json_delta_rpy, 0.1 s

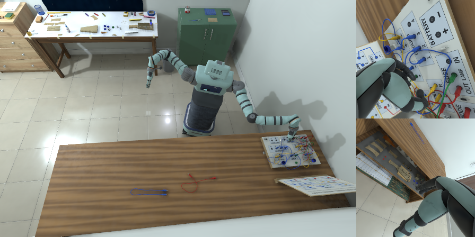R 244 -551 192, -1 -15 -99, 100 -1 -1, 81, tips 13 -10 103, 18 89 104, 3 90 105. L 462 729 134, -14 75 -65, -81 29 51, 13, tips 14 -21 91, 14 -58 91, 5 -36 62. Base. Camera 1244 -137 1389, -50 -6 -86, -21 98 5

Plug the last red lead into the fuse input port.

{"left": {"position": {"x": -4.8, "y": -7.3, "z": 3.4}, "rotation": {"roll": -1.2, "pitch": 4.8, "yaw": -3.7}}}
